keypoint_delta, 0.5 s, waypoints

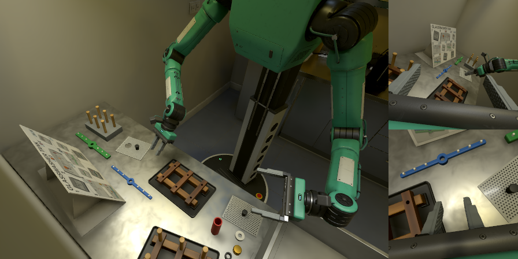R -133 745 652, -43 82 -38, -65 1 76, 36. L 224 531 327, -95 10 30, 26 -29 92, 110. Base. Camera 848, 5 68 73, 100 -7 0

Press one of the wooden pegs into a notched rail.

R371482612445495535484494557 L500500500500500500500500500 B500500500
